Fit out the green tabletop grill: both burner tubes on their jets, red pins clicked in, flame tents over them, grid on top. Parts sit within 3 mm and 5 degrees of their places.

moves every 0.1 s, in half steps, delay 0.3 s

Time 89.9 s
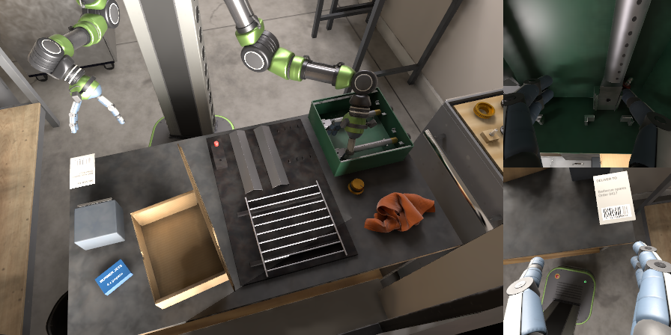C560 R376713415510587451402500479126t500425646i512574647m488574647e364687521 L574735410475597494517499401100t500559645i512442647m488442647e507683467

L516500503
L519500502t500499501
L521500502
L519500502
L513500501
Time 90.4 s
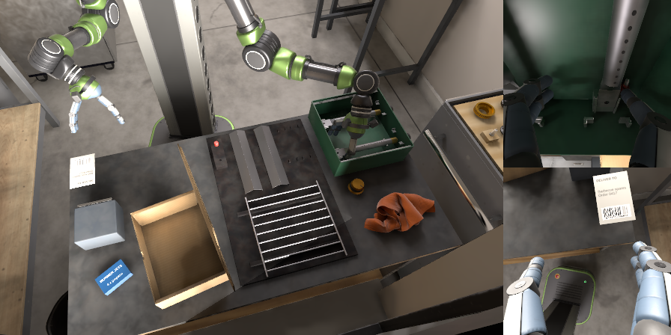C560 R376713415510587451402500479126t500425646i512574647m488574647e364687521 L576735410475597494517498401100t500559645i512442647m488442647e509682466

L506498502
hold
L499496502t500500499
hold
hold
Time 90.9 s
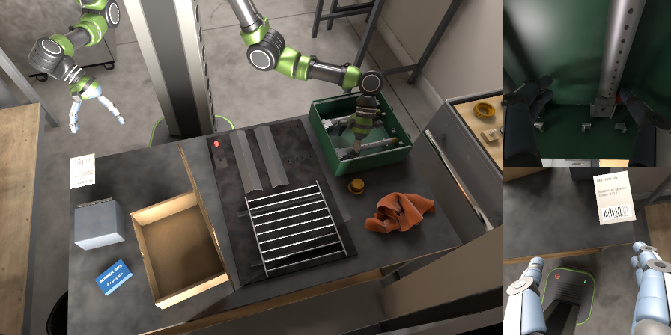C560 R376713415510587451402500479126t500425646i512574647m488574647e364687521 L579736410474597494517499401100t500559646i512442647m488442647e511681466

L497486501499500502500t500501500
L494474499
L486470498501500509500
L476476494503500514500
L471484492505500519500
L469488491505500519500
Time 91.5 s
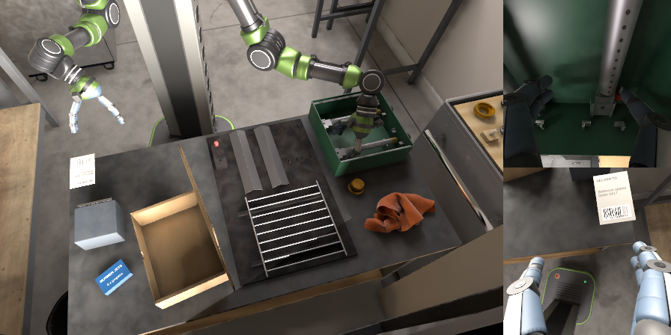C560 R376713415510587451402500479126t500425646i512574647m488574647e364687521 L579734410474596494517499401100t500559645i512442647m488442647e512681466

L478492495
L487494499501500507500
hold
hold
hold
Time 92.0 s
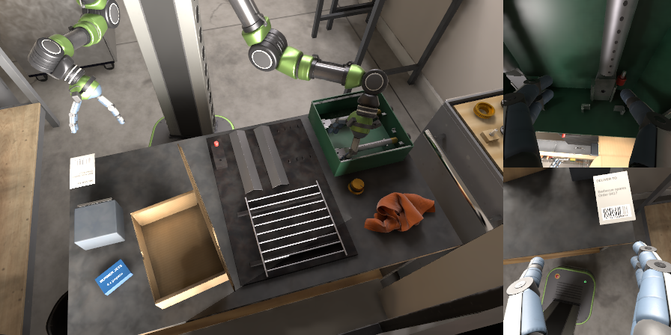C560 R376713415510587451402500479126t500425646i512574647m488574647e364687521 L574731408464593497517503401100t500560645i512442647m488442647e513680464

L493504501
L487512501
L482520501
L482524501
L484524502
L487524501
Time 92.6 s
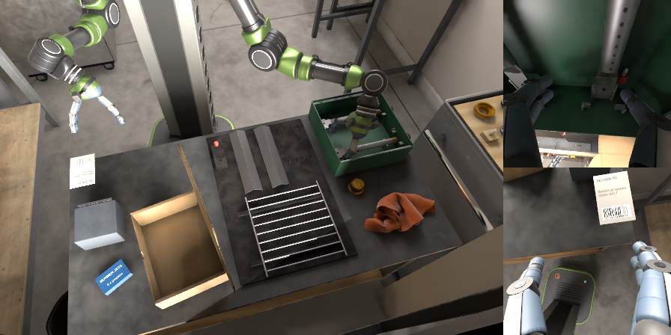C560 R376713415510587451402500479126t500425646i512574647m488574647e364687521 L573731408463593497517503401100t500560645i512442647m488442647e512680464

L491518501
L497512503
L503506503
L507502505
L511500505
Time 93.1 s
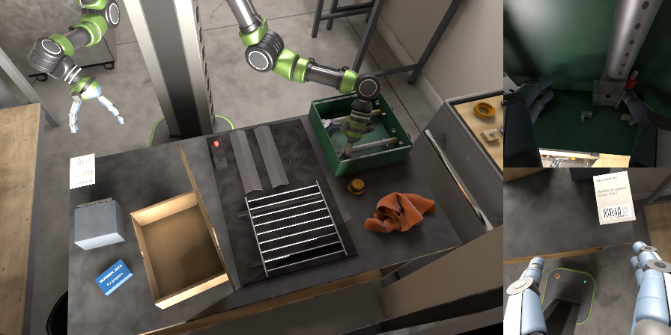C560 R376713415510587451402500479126t500425646i512574647m488574647e364687521 L570737408462593497517504401100t500560645i512442647m488442647e510681465

L515500506
L517498505
L517498505
L517498505
L516498504
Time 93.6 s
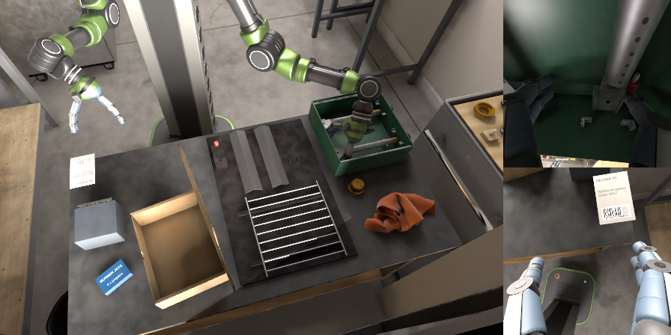C560 R376713415510587451402500479126t500425646i512574647m488574647e364687521 L572738409463593497517504401101t500560645i512442646m488442647e512680465

L510498502
hold
Li500501501
L499498502
hold
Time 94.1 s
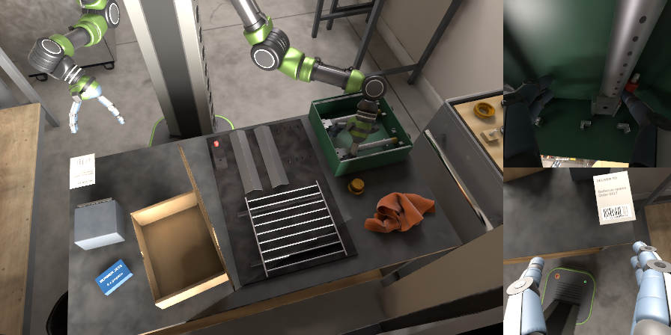C560 R376713415510587451402500479126t500425646i512574647m488574647e364687521 L575738409463593497517504401101t500560645i512442646m488442647e515679464

hold
hold
L498500504
L499498506i500501500
L503498508
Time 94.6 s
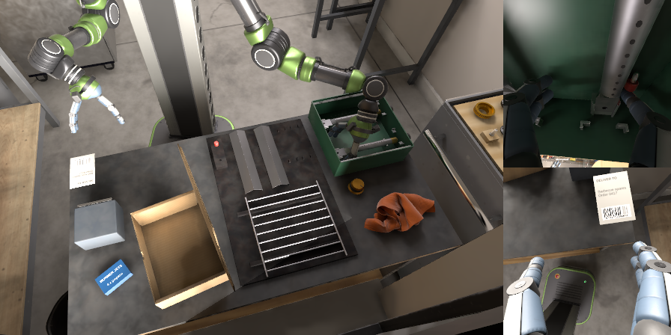C560 R376713415510587451402500479126t500425646i512574647m488574647e364687521 L576737409463593497517504401101t500560645i512442647m488442647e515678464

L508498508
L513498505
L515498504i500500499
L516498503
L514498502i500499500
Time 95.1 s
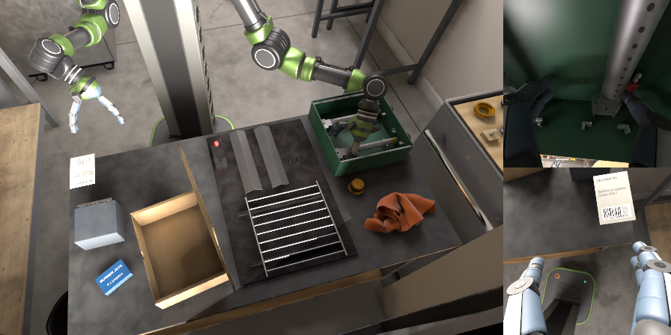C560 R376713415510587451402500479126t500425646i512574647m488574647e364687521 L576737410463593497517504401100t500560645i512443647m488442647e515678464

L510498502i500499500
hold
hold
hold
hold
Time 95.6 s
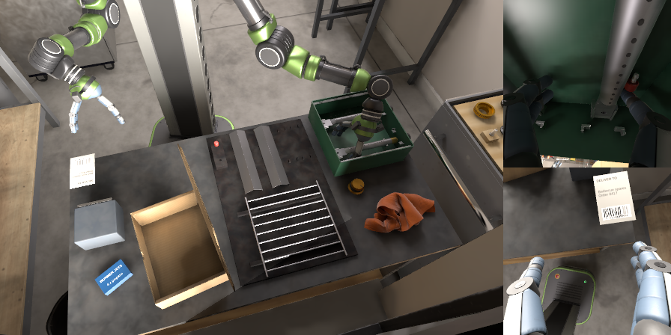C560 R376713415510587451402500479126t500425646i512574647m488574647e364687521 L580737410463593497517504401101t500560645i512442646m488442647e518676463

hold
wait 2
L504498502
L510500502
L514500502
L516500503
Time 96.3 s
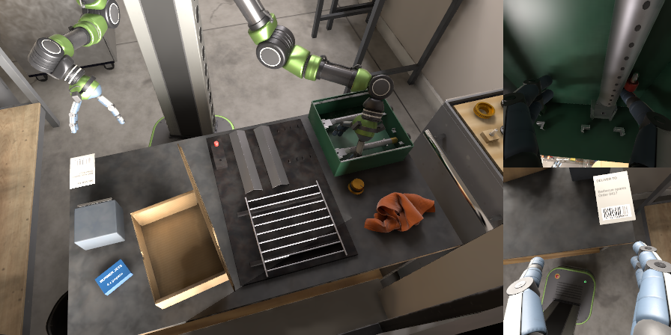C560 R376713415510587451402500479126t500425646i512574647m488574647e364687521 L580737410463593497517503401101t500560645i512442646m488442647e519676463

L514500502
L514500502
hold
L504500502
Lt500499500
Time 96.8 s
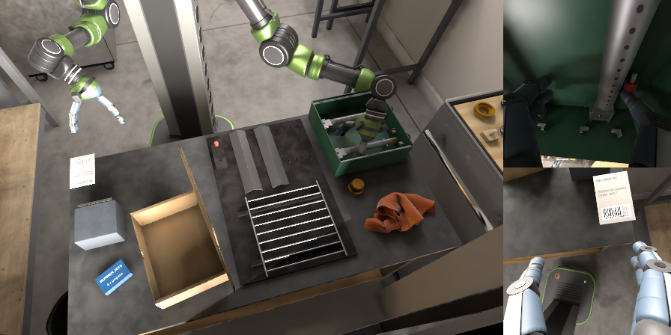C560 R376713415510587451402500479126t500425646i512574647m488574647e364687521 L583738410463593497517504401101t500560645i512441646m488442647e522674463

Li500502501
L499500502
hold
hold
hold
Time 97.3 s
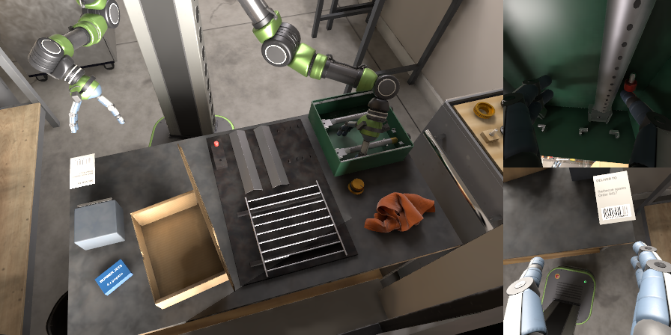C560 R376713415510587451402500479126t500425646i512574647m488574647e364687521 L584738410463593497517504401101t500559645i512441646m488442647e523673462

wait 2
Li500502500
Lt500499500m500501500
L495490502t500491500i500509500m500509500
L490474504t500488500i500512500m500512500
L490460504494504493500t500488500i500512500m500512500
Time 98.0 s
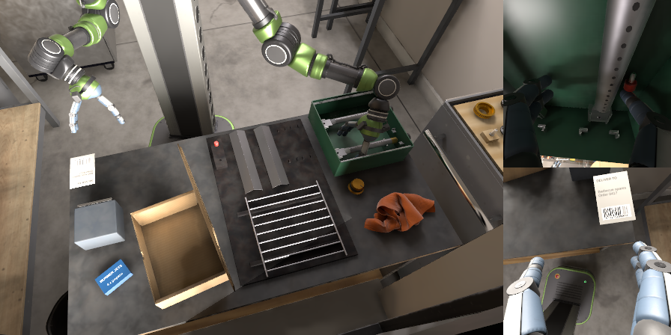C560 R376713415510587451402500479126t500425646i512574647m488574647e364687521 L584738410463593497517504402100t500559645i512441647m488442647e523673462

L491454507489508485500t500488500i500512500m500512500
L492454508482512475500t500488500i500512500m500512500
L497454507479514472500t500488500i500512500m500512500
L498460506480518470500t500501500i500512500m500512500
L501468503482524471500i500512500m500512500
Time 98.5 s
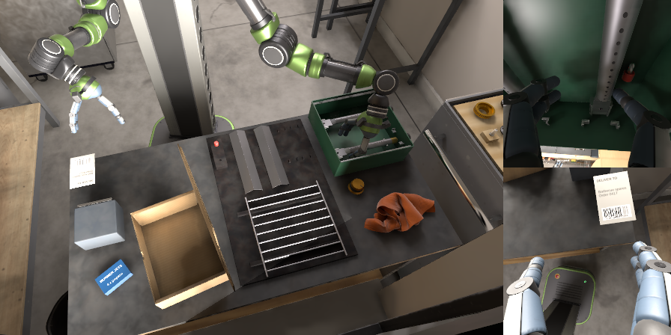C560 R376713415510587451402500479126t500425646i512574647m488574647e364687521 L583733411466594496515501401074t500546645i512454647m488455647e520676464

L501476498488532471500i500512500m500512500
L502484494494536473500i500512500m500512500
L501488492498540473500t500495500i500501500m500501500
L502490490500540474500t500488499i500503499m500503499
L502490490500540474500t500492500i500504500m500504500
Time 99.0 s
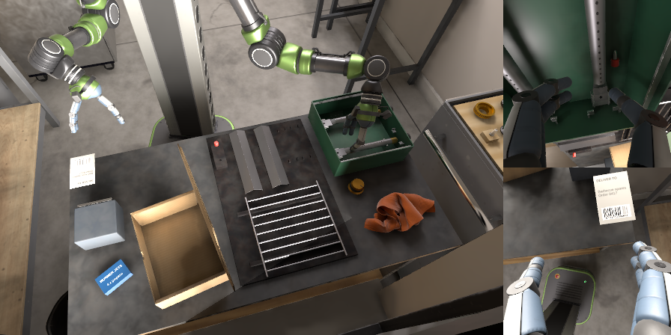C560 R376713415510587451402500479126t500425646i512574647m488574647e364687521 L584726411484598487500486401054t500542646i512471647m488472647e512681468

L502490490500540474500t500488500i500505500m500505500
L501490492500540474500t500489500
L501490492500540474500t500488500i500502500
L501490492498540475500t500498499i500503499m500503499
L501490492498542475500t500495498i500507498m500506498
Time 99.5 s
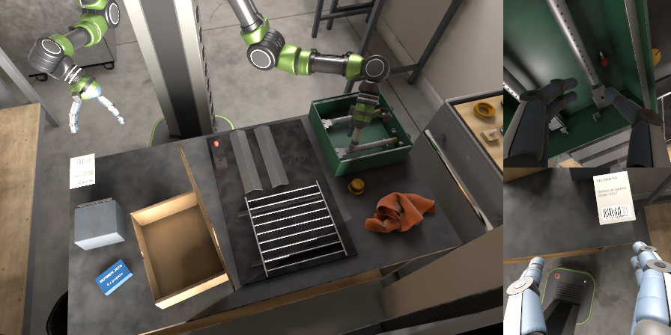C560 R376713415510587451402500479126t500425646i512574647m488574647e364687521 L585724409500599488469489405037t500533645i512479646m488479647e512681466

L501492492500540474500t500499500i500501500m500501500
L501492494500540474500t500493499i500503499m500503499
L501492494500540474500t500490498i500504499m500505499
L501490492500540474500t500501501i500498501m500499501
L501492492500540474500t500498500i500501500m500501500
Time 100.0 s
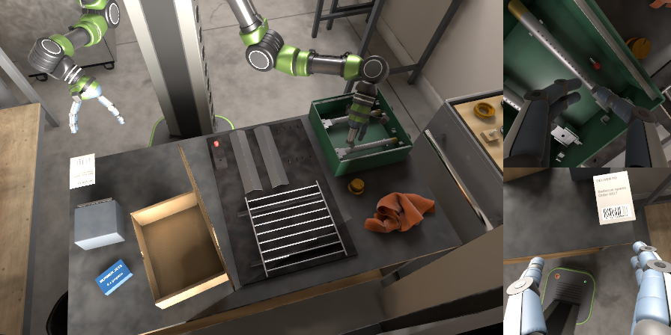C560 R376713415510587451402500479126t500425646i512574647m488574647e364687521 L586722407514598486442496419021t500523644i512484645m488484645e510681465

L501492492500540474500t500504502i500495501m500495501
L502492494499538476500i500497501m500496501
L502492496500534478500
L501494498500524485500
hold
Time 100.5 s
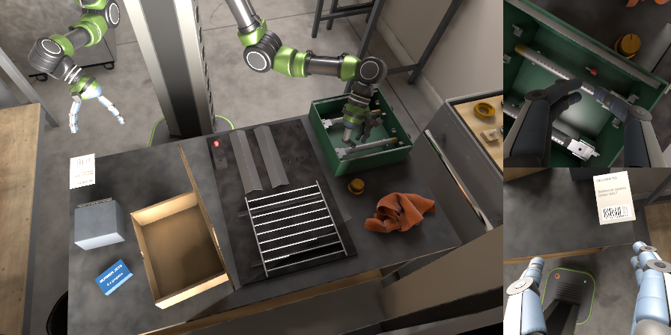C560 R376713415510587451402500479126t500425646i512574647m488574647e364687521 L587721405528594480422510438017t500518644i512484646m488485646e509682465

hold
hold
L500498500
L503502493506506502500
L507506483513512505500
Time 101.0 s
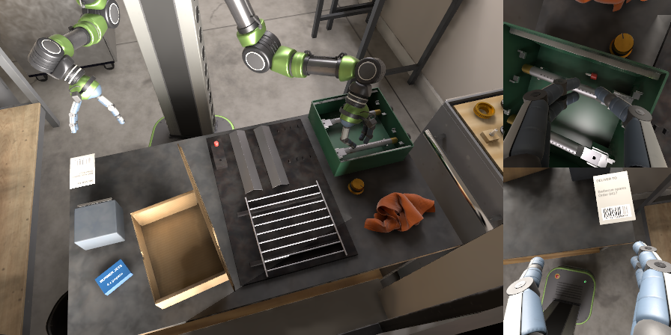C560 R376713415510587451402500479126t500425646i512574647m488574647e364687521 L587720404533591475414518452022t500520645i512481647m488481647e508682465

L510512476518518510500
L512514472519518510500
L510518476518516514500
L508522482515514515500
L505526489513510516500
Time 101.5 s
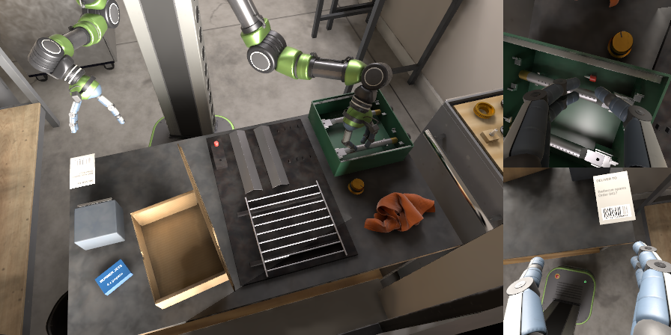C560 R376713415510587451402500479126t500425646i512574647m488574647e364687521 L589722401529593479411518459022t500520645i512481647m488481647e512680462

L502530494510508517500
L503532497507506518500
L503534499506504518500
L503534499506504516500
L500532500506502511500
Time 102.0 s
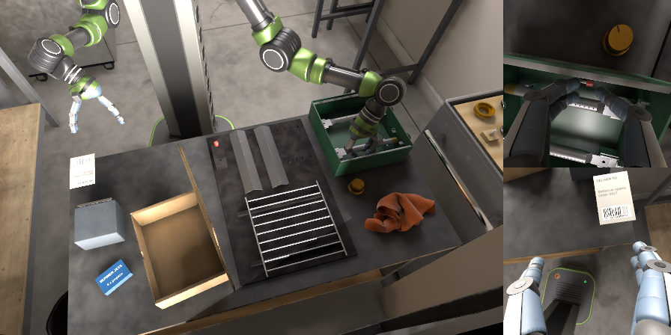C560 R376713415510587451402500479126t500425646i512574647m488574647e364687521 L590728398516598487406511468022t500520645i512481647m488481647e522671454

L498526499505502509500
L497522501
L498518499
L497518501
hold
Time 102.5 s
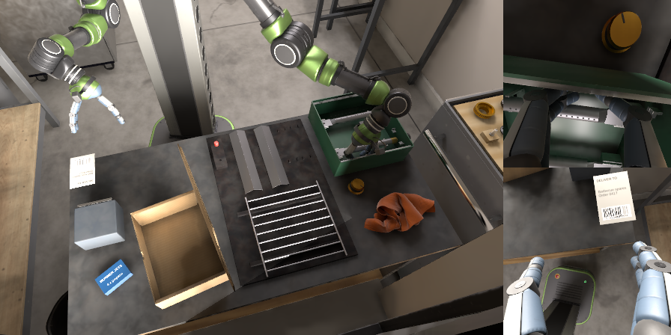C560 R376713415510587451402500479126t500425646i512574647m488574647e364687521 L590735397506599491404503471022t500520645i512481647m488481647e529663450

hold
L499500502
hold
hold
hold
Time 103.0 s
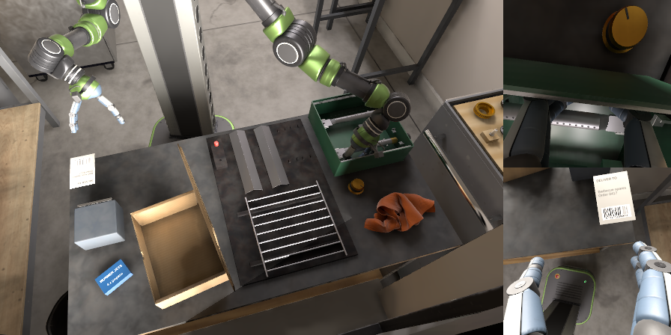C560 R376713415510587451402500479126t500425646i512574647m488574647e364687521 L590738397506599491404503471022t500520645i512481647m488481647e531661449

Lt500495500i500505500m500505500
hold
Li500505500m500505500
Lt500495500i500505500m500505500
Lt500495500i500504500m500505500
Lt500498499i500502499m500502499
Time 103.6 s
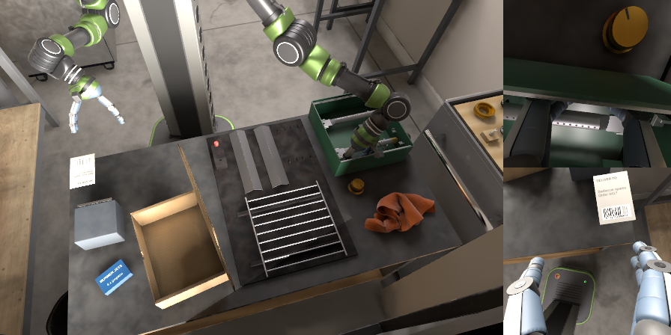C560 R376713415510587451402500479126t500425646i512574647m488574647e364687521 L590738397506599491404503471016t500517645i512484647m488484647e531661449

Lt500496498i500503498m500504498
Lt500494497i500504498m500506498
Lm500506498
Lt500494498m500506498
Lm500507498
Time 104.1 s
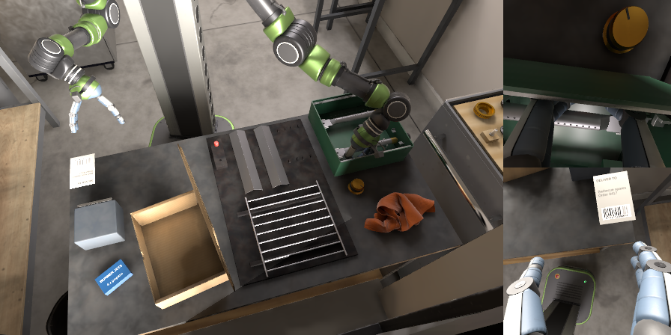C560 R376713415510587451402500479126t500425646i512574647m488574647e364687521 L591738397506599491404503471009t500514645i512489646m488486646e531661449

hold
hold
L497492503
L497484503
L498474504499500497500
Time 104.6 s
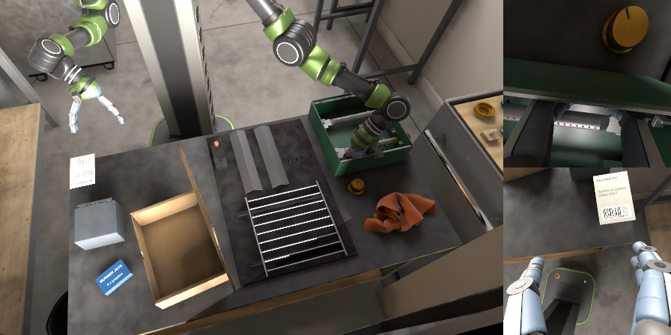C560 R376713415510587451402500479126t500425646i512574647m488574647e364687521 L590738397506599491404503471007t500512644i512491645m488487646e531661449

L498466504498498495500i500501500
L498460506495498491500t500497499i500499500
L495458507492498488500
L495458507492496483500
L493458506493496482500i500499501
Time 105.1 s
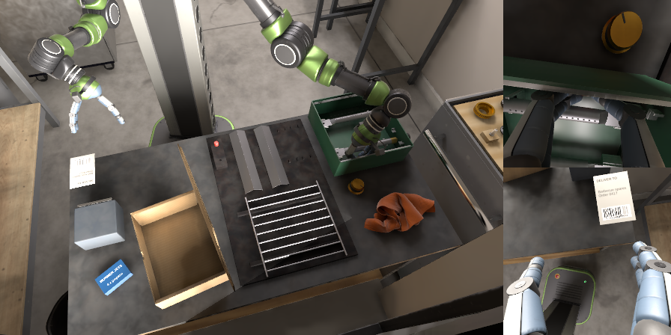C560 R376713415510587451402500479126t500425646i512574647m488574647e364687521 L590734397507599490405504470006t500512644i512491645m488486647e529663450

L493460506491494481500
L492462508491494481500
L490466513488490482500
L490470518487486484500
L488476523486484487500
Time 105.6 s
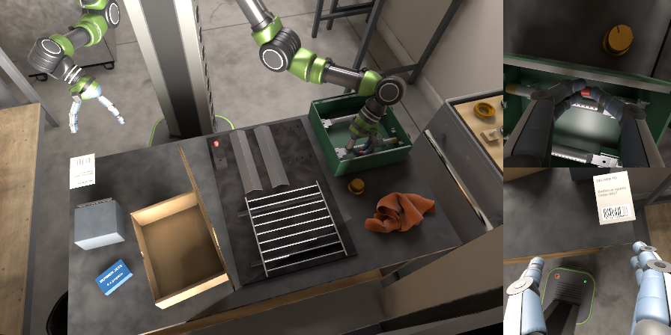C560 R376713415510587451402500479126t500425646i512574647m488574647e364687521 L590726398519597485407514467007t500512645i512490646m488487647e521671455

L488478523486484487500
L487480525485484489500
L489480521485484489500
L491486516
hold
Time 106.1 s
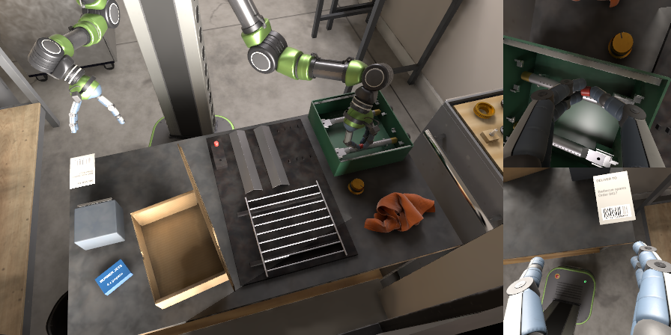C560 R376713415510587451402500479126t500425646i512574647m488574647e364687521 L588720402531593479412520457007t500512645i512490646m488487647e513679461

L497496503499498497500
hold
hold
hold
R497494501 L497492503
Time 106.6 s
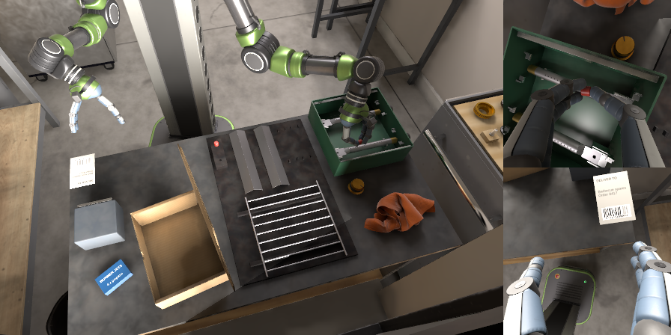C560 R376713415510587451402500479126t500425646i512574647m488574647e364687521 L587718404536590476416521450007t500512645i512490646m488487647e507683465

R499482502e500484500 L497482503e500484500
R499464502e500466500 L499464502e500466500
R499448502e500450500 L499446502e502450501
R497436503e499446497 L499432502e503444499
R497434503e499446497 L498432504e503444499
R497438501e499446497 L499436502e503444499
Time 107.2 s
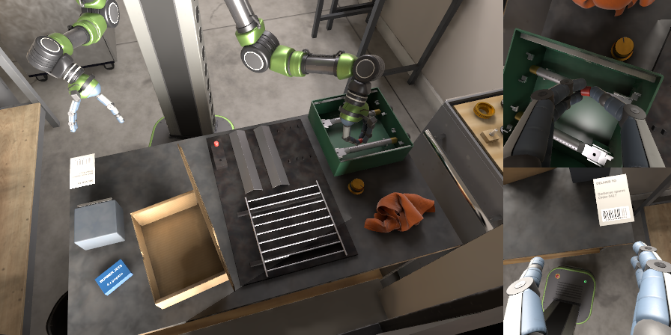C560 R376710415510587451402500479126t500425646i512574647m488574647e364685521 L587716404537590476416521450007t500512645i512490646m488487647e507681465

R499444502e500446500 L497442501e500444500
R499448502e499444502 L497446501e500446500
R499454502e500444504 L497452501e497446501
R497468503e500452504 L497466503e497454501
hold
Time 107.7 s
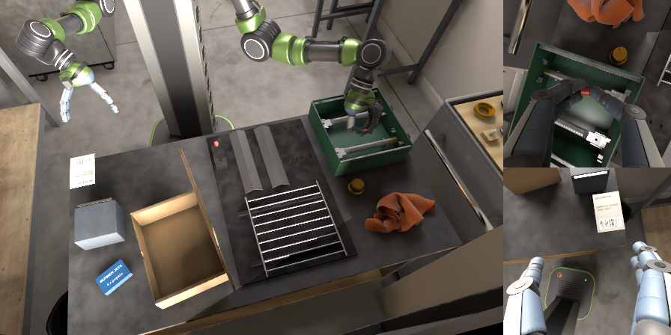C560 R376698415510587451402500479126t500425646i512574647m488574647e364674520 L587703404537590476416521450007t500512645i512490646m488487647e507669465

hold
L499496502
hold
hold
L467508501504504506500
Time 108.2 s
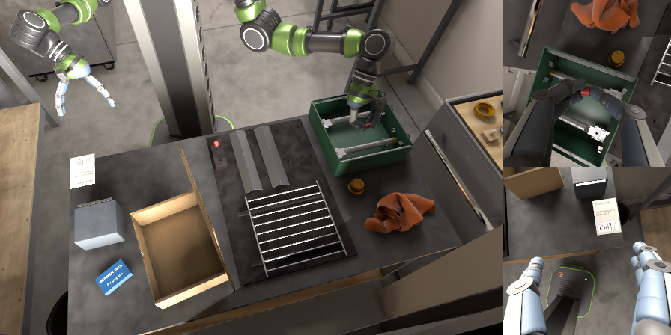C560 R376692415510587451402500479126t500425646i512574647m488574647e364665521 L587697404537590476416521450007t500512645i512490646m488487647e507661465

L433520500510506513500
L399536498516510520500
R497498501 L385544499518510523500
L380552501520512524500
L381558504520514524500
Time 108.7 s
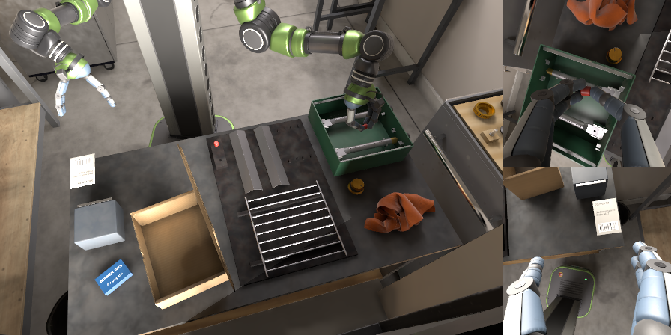C560 R376692415510587451402500479126t500425646i512574647m488574647e364666521 L584699404534591478415520452007t500512645i512490646m488487647e505662465

L385568510519516526500
L392576515519518526500
L413568515517516522500
L447544512512512514500
hold
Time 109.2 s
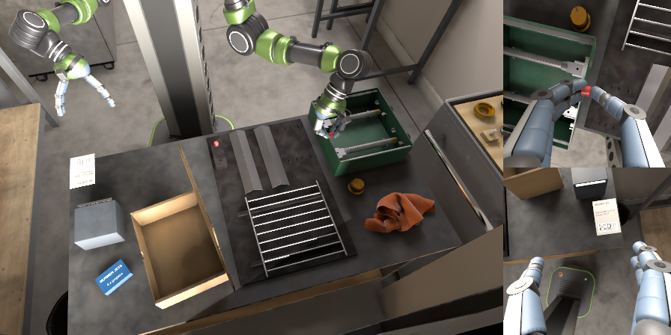C560 R376691415510587451402500479126t500425646i512574647m488574647e364666521 L560710404517598489408511462007t500512645i512490646m488487647e496666466

hold
hold
hold
hold
L490526504501502503500
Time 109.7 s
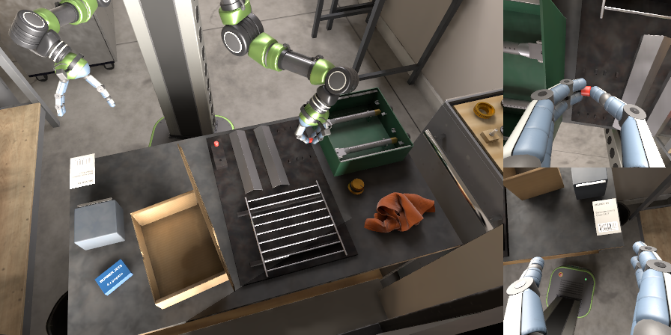C560 R376691415510587451402500479126t500425646i512574647m488574647e364666521 L548719406507600496405505470007t500512645i512490646m488487647e493667466

L482554507502504505500
L471580512505506509500
L471584512505506509500
L475572509506506507500
L482556507
L490540504501502503500t500498499m500507497
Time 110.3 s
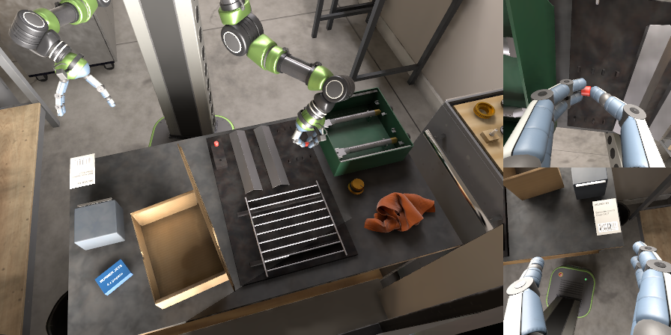C560 R376691415510587451402500479126t500425646i512574647m488574647e364666521 L545728407503600497404502472007t500512645i512490646m488487647e493667466

L496530505
L498518504
hold
L499502502500500500500
Lt500496499
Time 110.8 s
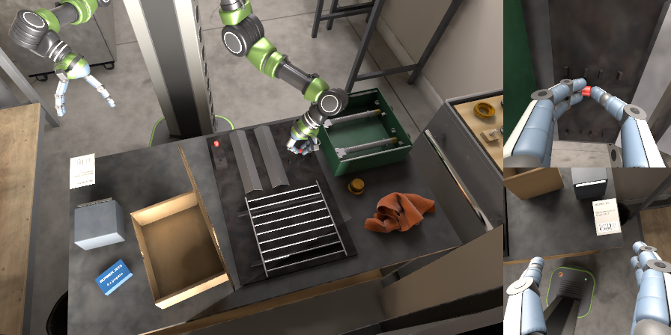C560 R376691415510587451402500479126t500425646i512574647m488574647e364666521 L543739408500600499403500474007t500513645i512490646m488487646e493666465

Lt500495499i500501500m500507498
Lt500494498m500507497
L497500501t500497499m500504499
L497498501t500500499i500499500m500499500
Lt500502500i500498500m500498500
